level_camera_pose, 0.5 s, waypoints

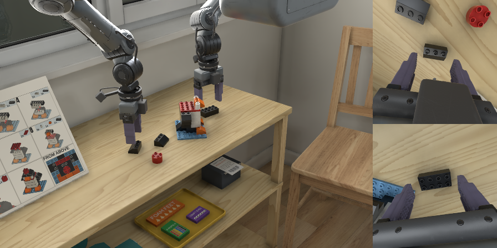R 61 666 1437, 0 100 0, 80 0 59, 78. L -181 662 1197, -1 100 0, -15 0 -99, 62. Base. Camera 719, -1 47 88, 100 3 0
R515667609500600500580500559078 L455666549499600500485500401062 B500500500

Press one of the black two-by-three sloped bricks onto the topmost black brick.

R515675609500600500581500559038
